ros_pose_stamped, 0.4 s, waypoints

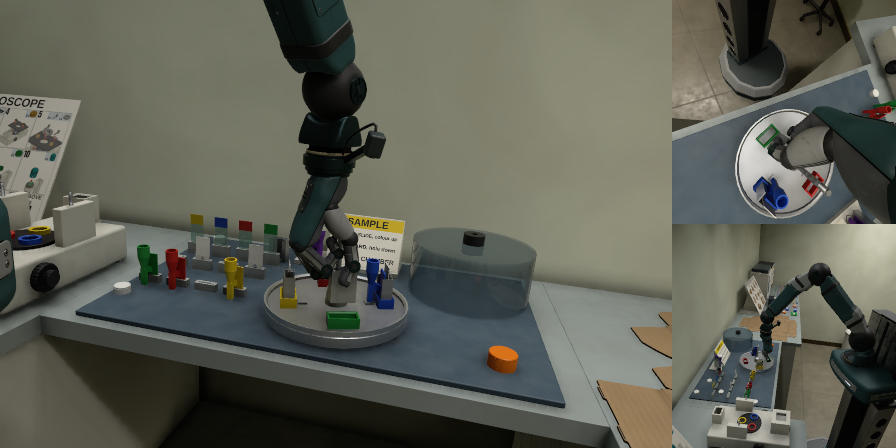R 401 -366 85, 7 -60 -80, -9 79 -60, 0, tips 32 56 112, 20 42 63, 5 45 116. Base. Camera -186 -270 313, 96 -12 -26, -10 -99 7
pose: {position: {x: 0.4007, y: -0.3659, z: 0.0852}, orientation: {x: -0.052, y: 0.946, z: -0.318, w: 0.019}}
gripper: {position: 0.0000}
thumb: {thumb_x: 0.0319, thumb_y: 0.0564, thumb_z: 0.1118}
index: {index_x: 0.0205, index_y: 0.0420, index_z: 0.0633}
middle: {middle_x: 0.0050, middle_y: 0.0449, middle_z: 0.1162}
base: {forward: 0.0000, left: 0.0000, turn_left: 0.000}

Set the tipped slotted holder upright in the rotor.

pose: {position: {x: 0.3818, y: -0.3675, z: 0.0792}, orientation: {x: 0.014, y: 0.936, z: -0.350, w: 0.031}}
thumb: {thumb_x: 0.0262, thumb_y: 0.0564, thumb_z: 0.1123}
index: {index_x: 0.0205, index_y: 0.0420, index_z: 0.0632}
middle: {middle_x: 0.0051, middle_y: 0.0452, middle_z: 0.1164}
